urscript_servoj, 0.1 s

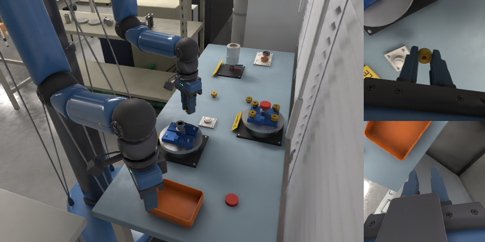R joints 22 5 104 0 -108 -69, 434 -358 133, 0 -1 -100, 73 -68 0, 24. L joints -25 -7 104 0 -97 81, 365 82 66, 1 0 -100, -83 56 -1, 24. Torso joints 805. Base. Camera 654 -668 643, -31 72 -62, 93 36 -4
servoj([0.3813, 0.0857, 1.8069, -0.0054, -1.8909, -1.2084]) # right
rq_move(189) # right
servoj([-0.4395, -0.1189, 1.8201, -0.0007, -1.6941, 1.4207]) # left
rq_move(191) # left
set_torso([0.805])
set_base([0.000, 0.000, 0.0000])

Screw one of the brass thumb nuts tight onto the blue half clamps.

servoj([-0.5294, -0.0831, 1.8555, 0.0044, -1.7692, 1.9303]) # left
rq_move(254) # left
set_base([0.000, 0.000, -0.0002])
